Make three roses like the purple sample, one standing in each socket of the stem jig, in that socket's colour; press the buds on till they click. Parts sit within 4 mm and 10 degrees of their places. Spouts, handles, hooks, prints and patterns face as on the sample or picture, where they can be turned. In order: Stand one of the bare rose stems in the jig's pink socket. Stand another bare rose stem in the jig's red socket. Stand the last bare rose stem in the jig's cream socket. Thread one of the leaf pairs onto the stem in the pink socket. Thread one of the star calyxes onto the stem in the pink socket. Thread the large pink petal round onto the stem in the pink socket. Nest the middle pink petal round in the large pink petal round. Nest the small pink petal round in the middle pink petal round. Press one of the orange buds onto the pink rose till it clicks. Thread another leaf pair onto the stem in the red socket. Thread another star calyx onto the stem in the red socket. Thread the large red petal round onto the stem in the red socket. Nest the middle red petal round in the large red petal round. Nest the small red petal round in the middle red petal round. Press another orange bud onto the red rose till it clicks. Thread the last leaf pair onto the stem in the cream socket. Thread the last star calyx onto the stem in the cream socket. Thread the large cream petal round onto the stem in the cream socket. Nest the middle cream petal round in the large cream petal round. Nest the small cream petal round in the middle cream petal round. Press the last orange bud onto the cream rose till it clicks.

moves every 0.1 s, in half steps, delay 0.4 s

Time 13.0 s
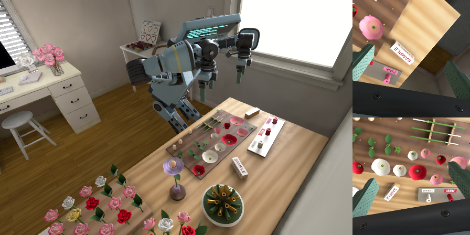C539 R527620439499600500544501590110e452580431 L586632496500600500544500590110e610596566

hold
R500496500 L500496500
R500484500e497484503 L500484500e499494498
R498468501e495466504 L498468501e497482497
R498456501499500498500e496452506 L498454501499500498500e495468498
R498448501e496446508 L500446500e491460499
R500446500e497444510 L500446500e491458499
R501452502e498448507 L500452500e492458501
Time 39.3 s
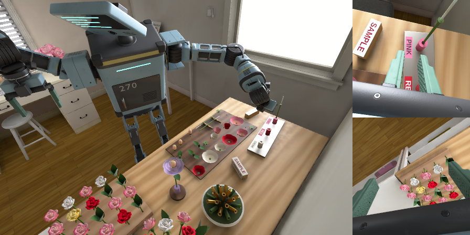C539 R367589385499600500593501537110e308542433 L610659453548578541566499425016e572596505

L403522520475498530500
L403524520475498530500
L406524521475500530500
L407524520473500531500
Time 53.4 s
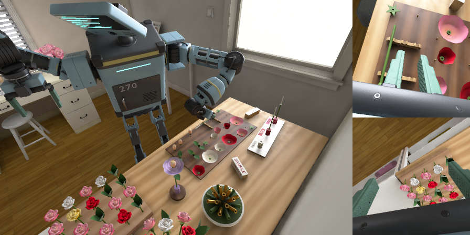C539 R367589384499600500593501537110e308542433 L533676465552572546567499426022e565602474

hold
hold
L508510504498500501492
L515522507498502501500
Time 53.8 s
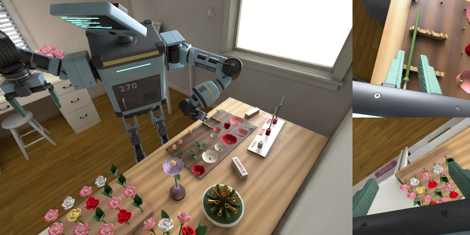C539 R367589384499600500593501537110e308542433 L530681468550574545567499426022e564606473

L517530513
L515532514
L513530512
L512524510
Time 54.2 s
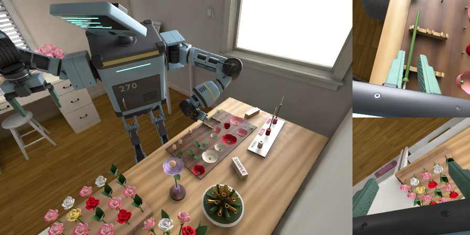C539 R367589384499600500593501537110e308542433 L531683468550575544567499426014e564606475

L506514506e500498500
hold
hold
L500500500500500500486
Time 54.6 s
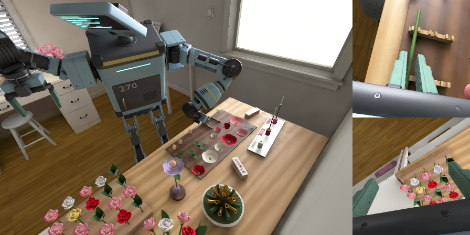C539 R367589384499600500593501537110e308542433 L534689471550575544567499425014e565609477

hold
hold
hold
hold
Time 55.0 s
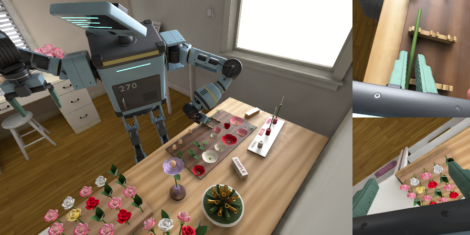C539 R367589384499600501593501537110e308542433 L535690471550575544567499425005e565608477

hold
L500482500
L500466500
L501464497491490499500
L504470492480482497500
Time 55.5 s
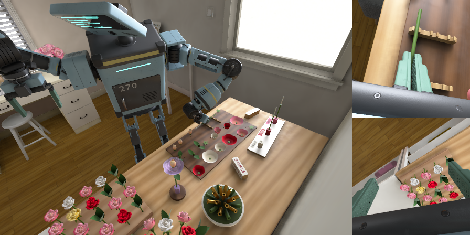C539 R367589384499600500593501537110e308542433 L535690471550575544567499425004e565608477

L506474487475478494500
L508474482473476495500
L513476476473476495500
L516476473472476493500
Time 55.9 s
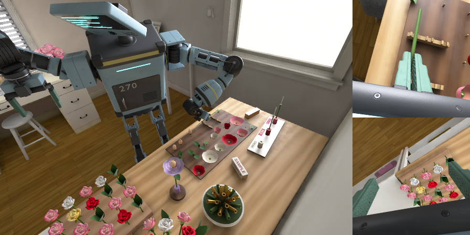C539 R367589384499600500593501537110e308542433 L535683470548577541571493430004e567604481

L520476467472474493500
L521478465473474495500
L523480462473476495500
L523480462472476493500
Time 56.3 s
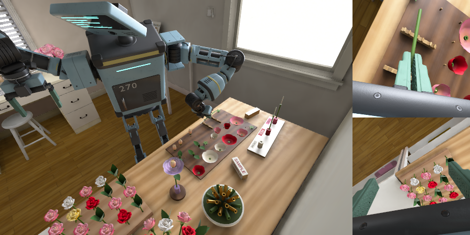C539 R367589384499600500593501537110e308542433 L538677465545584532583474450004e570600488

L524478460472476493500
L526480459473476495500e503482514
L527480456473476495500
L529480456472476493500
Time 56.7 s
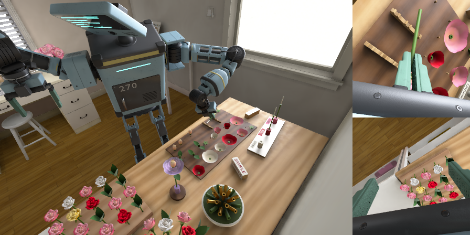C539 R367589384499600500593501537110e308542433 L542673458543587523588464471004e571597493

L529482456470476494500
L529482456471476496500
L529482456473476495500
L528482454472476493500
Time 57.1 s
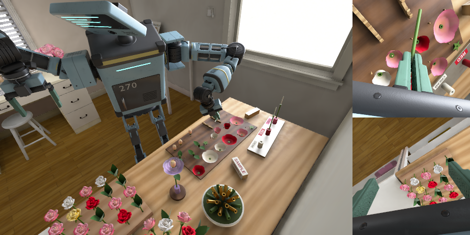C539 R367589384499600501593501537110e308542433 L549668447544589511590456499004e572594496

L528484454472476493500
L529484456473476495500
L529484456471476496500
L529486456470476494500e499494492
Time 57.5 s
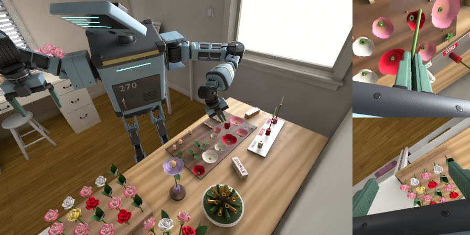C539 R367589384499600500593501537110e308542433 L555664438546589502586454522004e572593497

L529488458472476493500
L529486458473476495500
L526488459473476495500
L524488462472476493500
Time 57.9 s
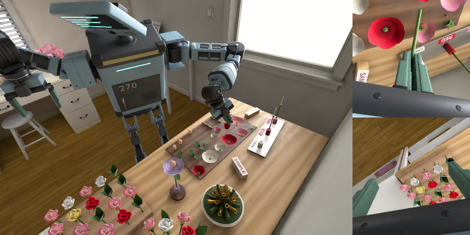C539 R367589384499600500593501537110e308542433 L561661429551586492578458547004e572593496

L525488463472476493500
L524490466473476495500
L523492469473476495500
L522494471470476494500
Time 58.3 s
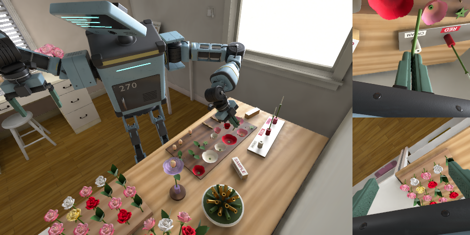C539 R367589384499600500593501537110e308542433 L567658420557581484566467568004e571594493

L517496477470476494500
L514496480473476495500e496504484
L512498485473476495500
L509500490475478494500
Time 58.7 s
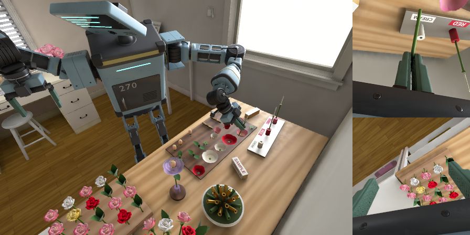C539 R367589384499600500593501537110e308542433 L572656413563574479550481584004e571596490

L505502496484486497500
hold
hold
L513500502500500500500
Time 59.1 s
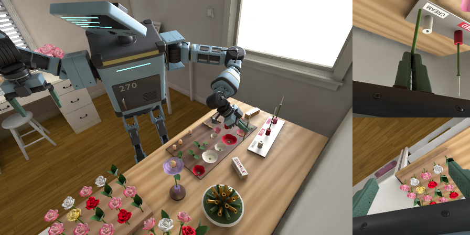C539 R367589384499600500593501537110e308542433 L575656410570567476534498594004e570597488

L534500505
L558500509
L575500509
L578500510
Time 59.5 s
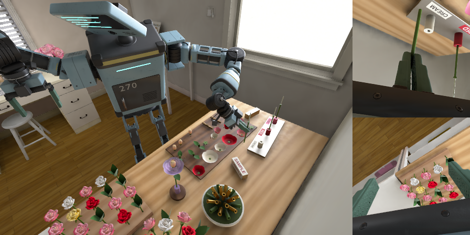C539 R367589384499600500593501537110e308542433 L576656409571566476531500595004e570598488

L569500509e505488520
L549506506501500497500e502494512
L527508503e500504506
L511506502e501500502
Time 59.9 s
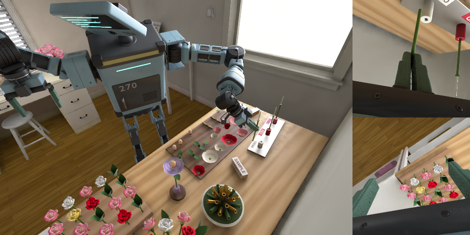C539 R367589384499600500593501537110e308542433 L591656411571566476531500595004e571597495

L503504501
hold
hold
hold
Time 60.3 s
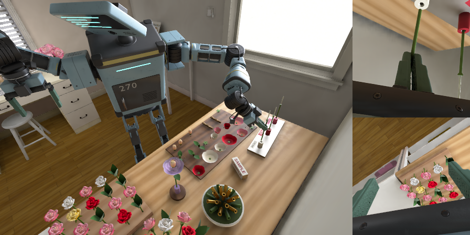C539 R367589384499600501593501537110e308542432 L598658412572566477531499595004e572596496

L500506500
L499510498
L499512498
L500510500
L500510500
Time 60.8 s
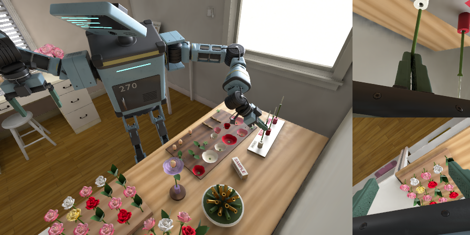C539 R367589384499600500593501537110e308542433 L598658413572566477531500595004e572596496

L500512500
L500512500
L498512501
L498510501
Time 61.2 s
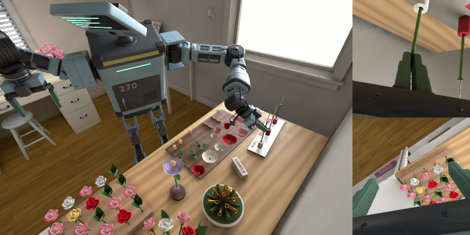C539 R367589384499600500593501537110e308542433 L598660412572566477531499595004e571597496

L500510500
L500510500501500502500
L500510500
L498512501
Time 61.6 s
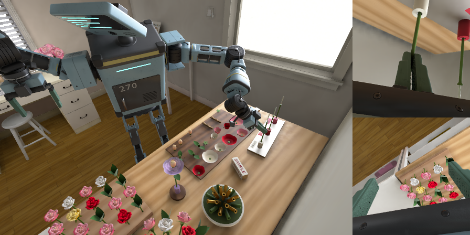C539 R367589384499600500593501537110e308542433 L598662412572565477531500595004e571598495

L498512501
L498510501
L498510501
L498512501
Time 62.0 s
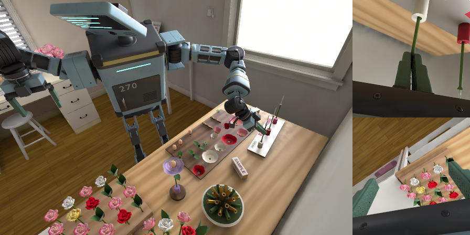C539 R367589384499600500593501537110e308542433 L598665412572566477531499595004e571599495

L498512501
L500510500
L498510501
L498510501
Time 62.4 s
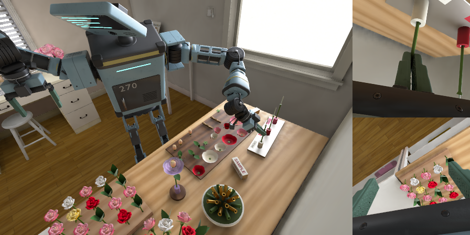C539 R367589384499600500593501537110e308542433 L598667412572565477531500595004e571600494

L498512501
L498512501
L498512501
hold
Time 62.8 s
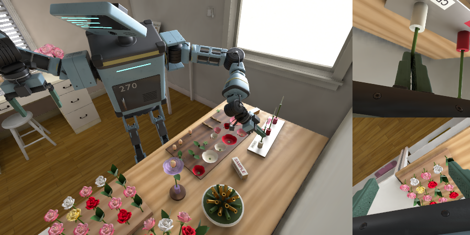C539 R367589384499600500593501537110e308542433 L598669412572565477531500595004e571601494

L500502500
hold
hold
hold
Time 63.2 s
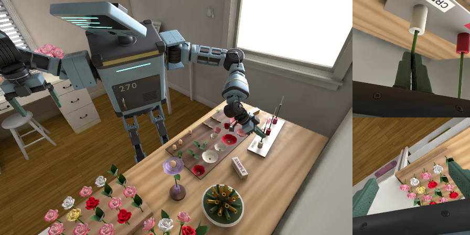C539 R367589385499600500593501537110e308542433 L598670412572565477531499595004e570602493

hold
hold
L498502501500500500518
hold
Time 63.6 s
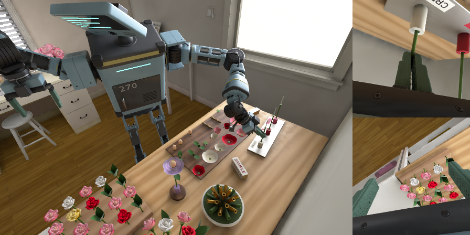C539 R367589384499600500593501537110e308542433 L598670412572565477531499595004e571602493

hold
hold
hold
hold
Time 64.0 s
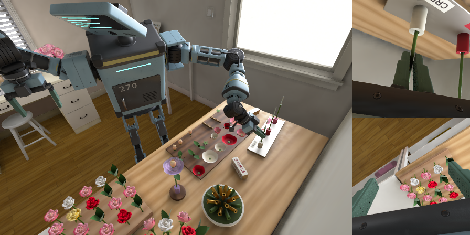C539 R367589384499600500593501537110e308542433 L598670412572565477531499595022e571602493

hold
hold
hold
hold
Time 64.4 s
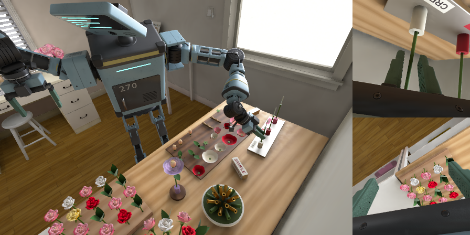C539 R367589384499600500593501537110e308542433 L598670412572565477531499595022e571602493

hold
hold
hold
hold
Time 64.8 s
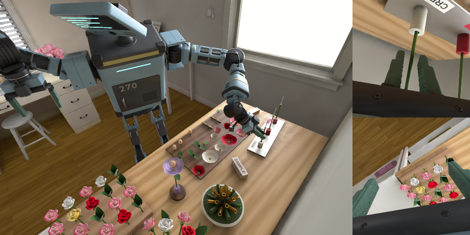C539 R367589384499600500593501537110e308542433 L598670412572565477531499595022e571602493

hold
hold
hold
hold
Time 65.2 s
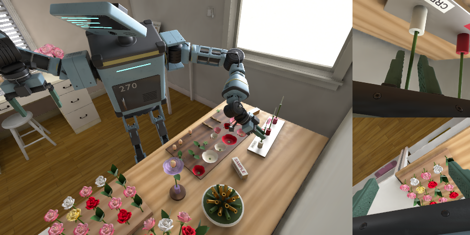C539 R367589384499600500593501537110e308542433 L598670412572565477531499595022e571602493

hold
L487488505
L472474510501502502500
L455468512505504507500
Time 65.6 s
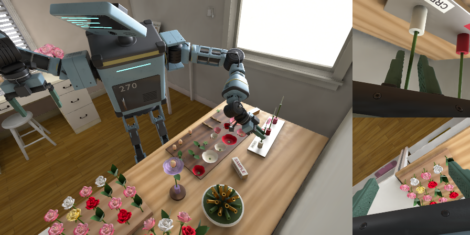C539 R367589384499600500593501537110e308542433 L598670412572565477531499595022e571602493

L442470510509508514500
L420478503513514519500
L402488495516518522500e500486487
L392498490517518524500e496492472
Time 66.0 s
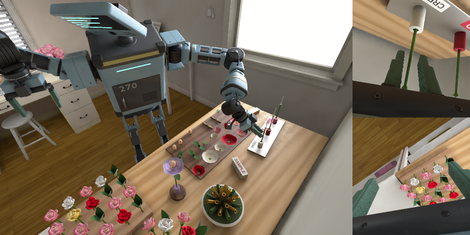C539 R367589384499600500593501537110e308542433 L592666414570567476533499594022e571600496

L389504487517518524497e495496462
L389512487516516522497e492502454
L390512484514516522500e488506449
L390516484514516522500e482510445
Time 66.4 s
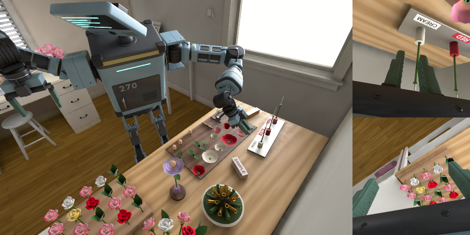C539 R367589384499600500593501537110e308542433 L572662413556580477544495589022e571597493

L390520484514516522500e480512444
L391522482514516522500e477514440
L392524483514516522500e471518438
L392526483517518524500e470520441
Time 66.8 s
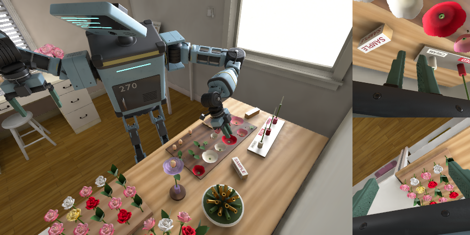C539 R367589384499600500593501537110e308542433 L548665410539590481556493582019e568599483

L398528483517518524500e467522444
L412534487515518524500e469524456
L428534490515518524500
L456534495513514519500
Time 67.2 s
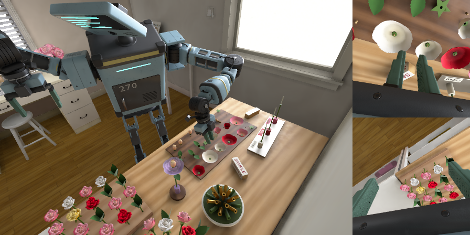C539 R367589384499600500593501537110e308542433 L524671406521597488567495574019e562602469

L478530499507510514500
L494518500
hold
L500500500500500500500
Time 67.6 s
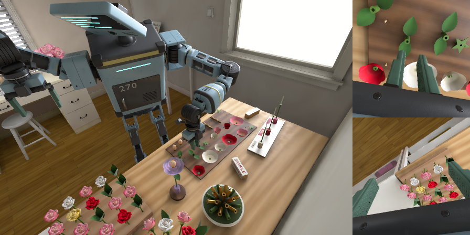C539 R367589384499600500593501537110e308542433 L509678404504600498576499564019e556607461

hold
L500502500
L500512500502498499500
L500522500502496499500
L500530500
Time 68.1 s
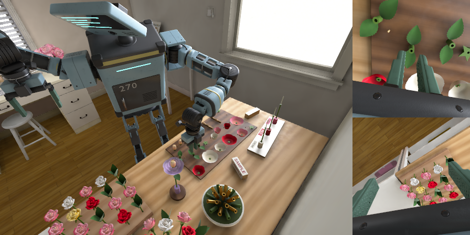C539 R367589384499600500593501537110e308542433 L508680404500600499578501563019e556609462

L500532500
L500530500
L500524500
L500512500
